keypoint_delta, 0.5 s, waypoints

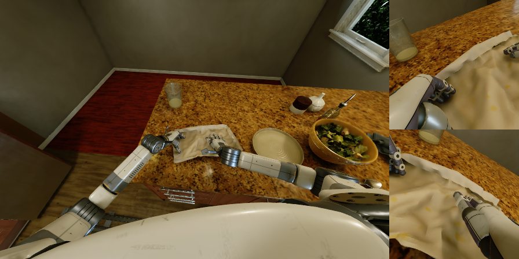R 99 668 344, -18 98 5, 4 -4 100, 29, tips 56 104 74, 26 143 97, 4 153 102, -18 145 97, -40 123 85. L -79 658 389, 37 93 -1, -17 6 -98, 83, tips 15 2 126, 21 -96 127, 4 -96 127, -12 -92 124, -29 -93 107. Base. Head -9 53. Camera 1598, 0 80 60, 100 0 0

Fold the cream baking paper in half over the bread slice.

R500500500500501500500501500t500500500i500500500m500500500r500500500 L500486501498499485502499511t500508497i500492498m500491498r500486498l501489495 B500500500 E499500
